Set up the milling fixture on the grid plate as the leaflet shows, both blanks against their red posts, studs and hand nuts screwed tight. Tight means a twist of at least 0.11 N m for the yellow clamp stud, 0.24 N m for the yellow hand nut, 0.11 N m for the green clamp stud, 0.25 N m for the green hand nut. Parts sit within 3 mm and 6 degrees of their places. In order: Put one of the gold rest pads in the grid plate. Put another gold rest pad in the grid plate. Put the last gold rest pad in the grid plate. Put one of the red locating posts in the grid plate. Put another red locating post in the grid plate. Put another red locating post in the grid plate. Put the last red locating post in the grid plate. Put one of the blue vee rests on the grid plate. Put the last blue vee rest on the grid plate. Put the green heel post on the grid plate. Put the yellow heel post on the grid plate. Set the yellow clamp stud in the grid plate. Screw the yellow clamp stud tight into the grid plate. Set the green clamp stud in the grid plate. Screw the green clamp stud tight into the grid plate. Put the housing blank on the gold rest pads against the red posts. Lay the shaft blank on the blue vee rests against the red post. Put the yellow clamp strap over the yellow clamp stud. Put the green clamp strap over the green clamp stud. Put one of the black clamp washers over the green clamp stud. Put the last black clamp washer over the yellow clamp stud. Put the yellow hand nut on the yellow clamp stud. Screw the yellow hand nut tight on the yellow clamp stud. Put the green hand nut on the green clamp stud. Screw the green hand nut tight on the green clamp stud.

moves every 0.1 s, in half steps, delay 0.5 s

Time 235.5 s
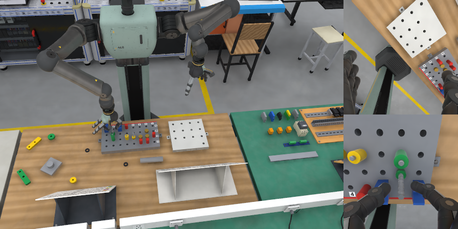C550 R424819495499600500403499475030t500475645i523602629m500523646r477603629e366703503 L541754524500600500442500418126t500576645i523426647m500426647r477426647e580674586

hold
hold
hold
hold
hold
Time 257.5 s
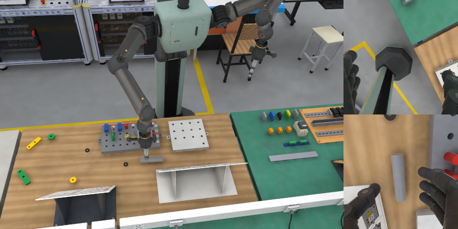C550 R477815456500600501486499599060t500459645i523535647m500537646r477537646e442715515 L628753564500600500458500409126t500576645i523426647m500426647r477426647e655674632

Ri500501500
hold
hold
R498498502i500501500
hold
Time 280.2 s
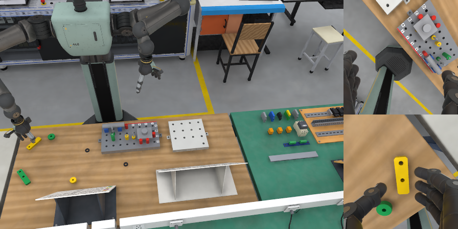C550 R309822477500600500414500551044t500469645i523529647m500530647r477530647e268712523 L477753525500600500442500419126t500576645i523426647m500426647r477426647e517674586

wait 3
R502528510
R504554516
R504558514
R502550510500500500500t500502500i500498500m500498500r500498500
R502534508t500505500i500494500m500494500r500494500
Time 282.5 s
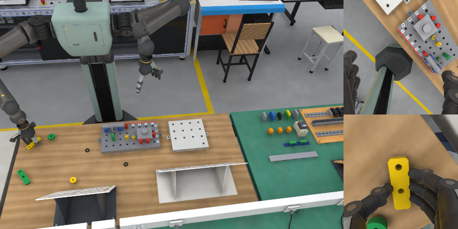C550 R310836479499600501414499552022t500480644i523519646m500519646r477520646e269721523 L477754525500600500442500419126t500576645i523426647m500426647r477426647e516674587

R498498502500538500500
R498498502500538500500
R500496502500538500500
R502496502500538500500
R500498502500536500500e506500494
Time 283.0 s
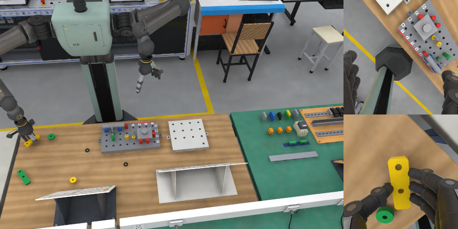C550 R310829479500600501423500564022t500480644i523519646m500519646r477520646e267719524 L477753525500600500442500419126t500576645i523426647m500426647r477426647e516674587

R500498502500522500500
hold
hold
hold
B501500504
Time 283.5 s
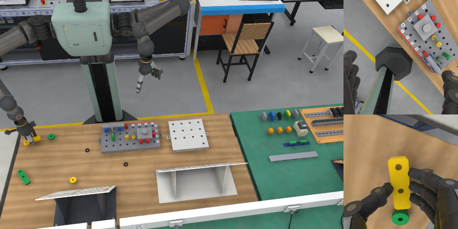C550 R310829479500600500450500587022t500480644i523519646m500519646r477520646e266721525 L477753525500600500442500419126t500576645i523426647m500426647r477426647e516674587

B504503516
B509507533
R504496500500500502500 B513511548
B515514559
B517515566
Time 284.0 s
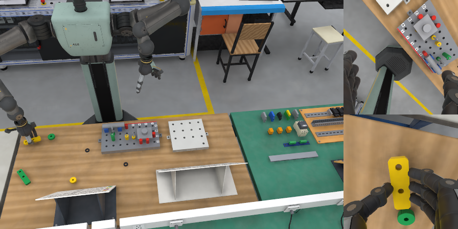C550 R310829479500600501459500591022t500480644i523519646m500519646r477520646e266720525 L477753525500600500442500419126t500576645i523426647m500426647r477426647e516674586

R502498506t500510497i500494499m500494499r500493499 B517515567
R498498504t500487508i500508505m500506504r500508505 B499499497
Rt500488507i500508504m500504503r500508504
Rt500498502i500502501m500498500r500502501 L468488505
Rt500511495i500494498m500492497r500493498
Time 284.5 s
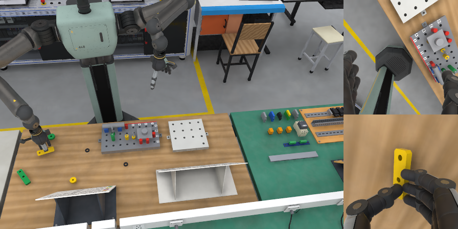C550 R339829464500600501445499583000t500497637i523507643m500510643r477508642e285720505 L496754537500600500456500410126t500576645i523426647m500426647r477426647e524674601

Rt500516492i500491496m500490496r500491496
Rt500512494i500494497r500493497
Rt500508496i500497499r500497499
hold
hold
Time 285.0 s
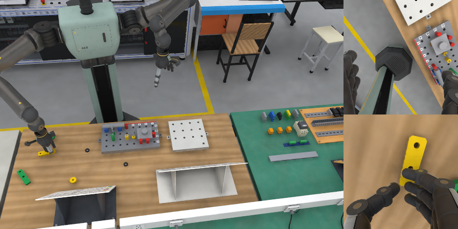C550 R340829464501600500443500582003t500491642i523510645m500512646r477511645e291720501 L495752539501600500457500410126t500576645i523426647m500426647r477426647e526673606

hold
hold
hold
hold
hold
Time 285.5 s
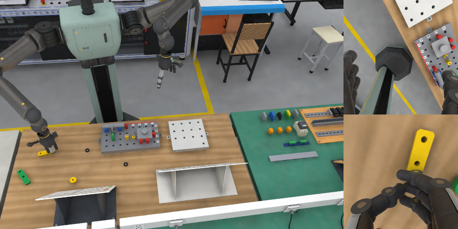C550 R344829462499600501443499582000t500498639i523503643m500511645r477503643e293720499 L500754539499600500458500409126t500576645i523426647m500426647r477426647e526674606

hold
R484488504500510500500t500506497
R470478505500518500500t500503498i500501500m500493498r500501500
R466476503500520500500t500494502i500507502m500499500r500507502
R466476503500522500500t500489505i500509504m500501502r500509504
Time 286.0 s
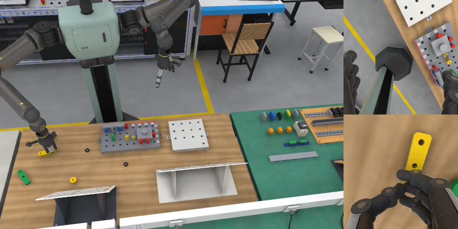C550 R344829462500600501443499582000t500499639i523503643m500511645r477503643e292720499 L499754539500600500458500409126t500576645i523426647m500426647r477426647e526674606

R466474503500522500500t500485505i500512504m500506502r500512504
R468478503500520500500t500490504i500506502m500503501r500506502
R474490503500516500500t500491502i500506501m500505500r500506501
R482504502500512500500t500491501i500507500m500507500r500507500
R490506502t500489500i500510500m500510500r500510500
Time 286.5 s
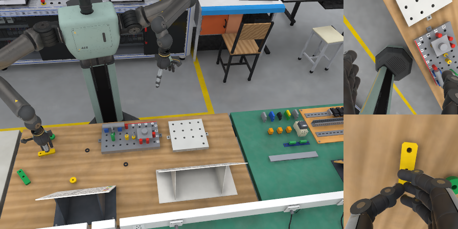C550 R338825463500600501454499589000t500496640i523506644m500511645r477507644e288719502 L498754539500600500458500409126t500576645i523426647m500426647r477426647e526674606

Rt500488500i500511500m500511500r500511500
Rt500489500i500510500m500510500r500510500
Rt500493500
hold
hold
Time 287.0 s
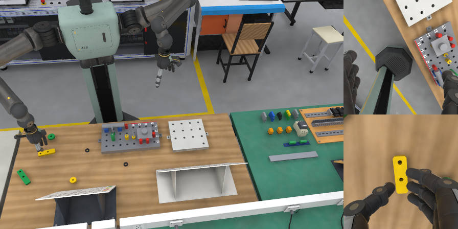C550 R331823463500600501468499595020t500481645i523518647m500518647r477519647e282718506 L498754539500600500458500409126t500576645i523426647m500426647r477426647e526674606

R502498502
hold
R502498502
hold
hold
hold
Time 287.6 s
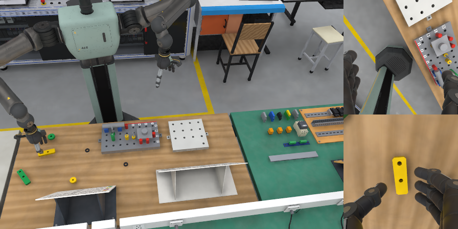C550 R331823463500600501468499595043t500469645i523530647m500530647r477530647e282718506 L498754539500600500458500409126t500576645i523426647m500426647r477426647e526674606

R506526506
R512552508
R510558506498502500500
R506548504t500502500i500498500m500498500r500498500
R502532504t500506500i500494500m500494500r500495500
R502516502t500509500i500491500m500491500r500491500
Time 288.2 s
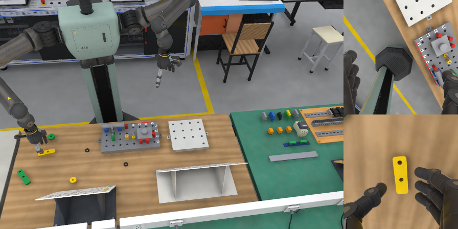C550 R331823463500600501468499595043t500469645i523530647m500530647r477530647e282718506 L498754539500600500458500409126t500576645i523426647m500426647r477426647e526674606

Rt500511500i500489500m500489500r500489500
R500500502t500511500i500489500m500489500r500488500
Rt500510497i500495499m500495499r500495499
Rt500518493i500492497m500492497r500493497
Rt500525488i500488495m500489495r500489495
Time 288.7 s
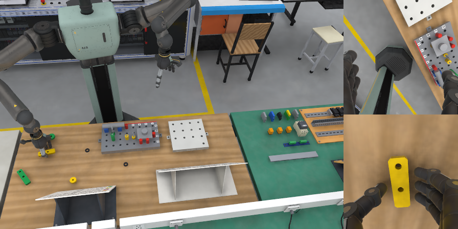C550 R333836464500600500469500595040t500470645i523528647m500528647r477528647e286724504 L498754539500600500458500409126t500576645i523426647m500426647r477426647e526674606

Ri500488495m500488495
R498498502t500525488i500485495m500486495r500486495
R498484502
R500466502t500524489
R510444502e494472502
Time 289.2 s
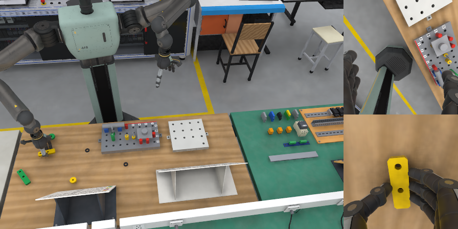C550 R334836464500600500469500595023t500479645i523519647m500520647r477520647e286724503 L498754539500600500458500409126t500576645i523426647m500426647r477426647e526674606

R520430508e500466498
R552440513500502500500
R582462520500504500500
R598472522500504500500
R600474522500504500500
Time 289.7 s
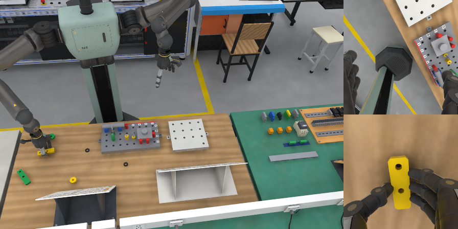C550 R333833464500600500469500595022t500480644i523519647m500520646r477520646e285723504 L498754539500600500458500409126t500576645i523426647m500426647r477426647e526674606

R601476524500504500500e573494458
R599476524502504500500e577492462
R599474524502504498500e577494464
R599476524500504498500e579490470
R599478526500504500500e589480472
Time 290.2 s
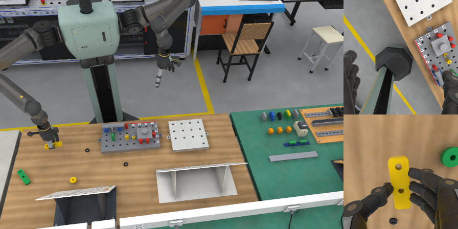C550 R349821468500600500471500596022t500480644i523519647m500520646r477520646e291718499 L498754539500600500458500409126t500576645i523426647m500426647r477426647e526673606

R599476524e596476478
R599480524500504500500e600476484
R597482524e598472490
R597484524500504498500
R597486524500504498500
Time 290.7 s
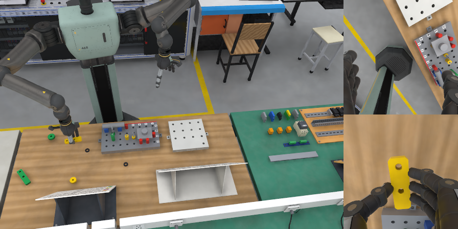C550 R376815473500600500475500597022t500480644i523519647m500520646r477520646e311716490 L498754539500600500458500409126t500576645i523426647m500426647r477426647e526674606

R597488524500504498500e598488508
R597488524500504500500e606482516
R596486522498504500500e598490520
R599488524e599502526
R592488522500504498500e591504530
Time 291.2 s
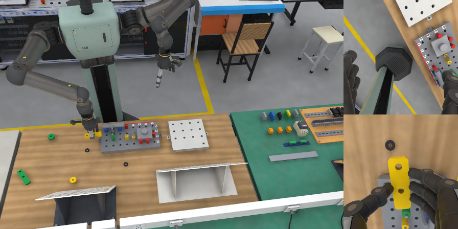C550 R403810479499600500478500598022t500480644i523519647m500520646r477520646e338710486 L499754539500600500458500409126t500576645i523426647m500426647r477426647e526674606

R592488522500504498500
R588494522500504498500
R578506520500504500500
R550524513
R518536508
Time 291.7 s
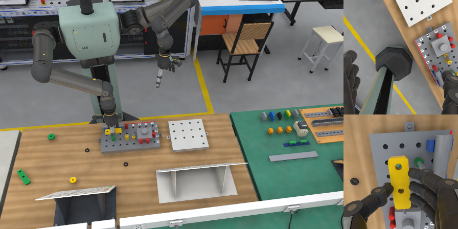C550 R431808485499600499482501598022t500480644i523519647m500520646r477520646e365708490 L499754539500600500458500409126t500576645i523426647m500426647r477426647e526674606

R498526500
hold
hold
hold
hold
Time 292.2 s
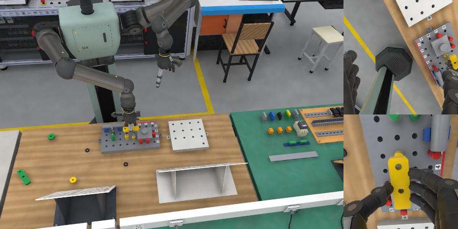C550 R454809489499600500485500599022t500480644i523519647m500520646r477520646e386712501 L499754539500600500458500409126t500576645i523426647m500426647r477426647e526674606

hold
hold
R494496502
hold
hold
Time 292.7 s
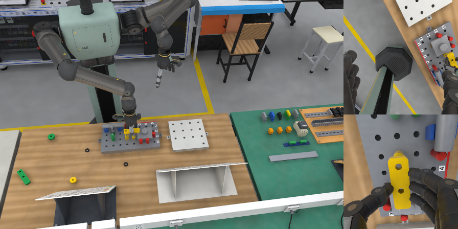C550 R454813489499600499485500599022t500480644i523519647m500520646r477520646e387714501 L499754539500600500458500409126t500576645i523426647m500426647r477426647e526674606

hold
R498498500
R498502500
R498506498502502498500
R498508498
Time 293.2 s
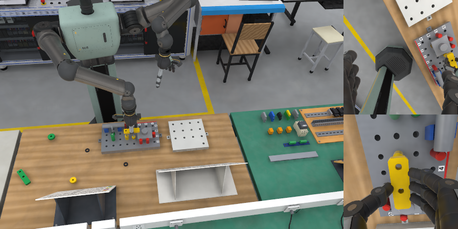C550 R453813489499600499485500599022t500480644i523519647m500520646r477520646e387714501 L499754539500600500458500409126t500576645i523426647m500426647r477426647e526674606

R496508498
R496508502
R498508502500500500500
R498508502
R498508502
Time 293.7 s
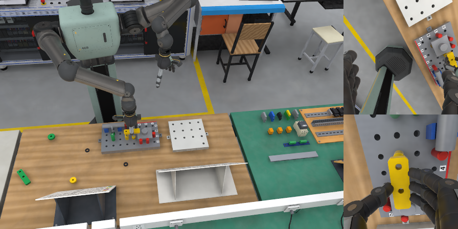C550 R454814489500600500486500599022t500480644i523519647m500520646r477520646e387715501 L499754539500600500458500409126t500576645i523426647m500426647r477426647e526674606

R498508502
R496508502
R496508502
R498508500
R498508500
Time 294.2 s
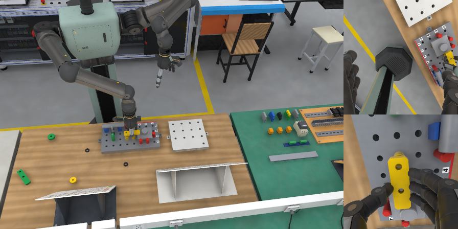C550 R454817489500600501486499599022t500480644i523519647m500520646r477520646e387717501 L499754539500600500458500409126t500576645i523426647m500426647r477426647e526674606

R496508502
R496508502
R498504500
R498500500
hold
